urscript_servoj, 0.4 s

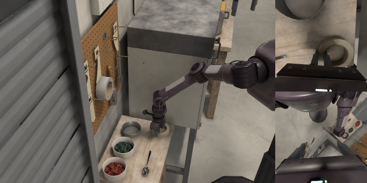R joints 163 5 -120 75 59 109 -64, 303 57 814, 0 0 -100, 0 100 0, 110. L joints 63 -2 124 52 46 -3 62, 457 403 19, 0 1 -100, 49 -87 0, 16. Torso joints 886. Camera -647 1151 1422, 68 -38 -63, -49 -87 0
servoj([2.8535, 0.0852, -2.1024, 1.3139, 1.0319, 1.9098, -1.1207]) # right
rq_move(0) # right
servoj([1.0990, -0.0402, 2.1593, 0.9064, 0.8114, -0.0438, 1.0833]) # left
rq_move(219) # left
set_torso([0.886])

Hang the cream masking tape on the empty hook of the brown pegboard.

servoj([2.8543, 0.0862, -2.1030, 1.3152, 1.0329, 1.9093, -1.1202]) # right
servoj([1.1254, -0.0553, 2.1466, 0.9546, 0.8323, -0.0576, 1.0658]) # left
rq_move(255) # left
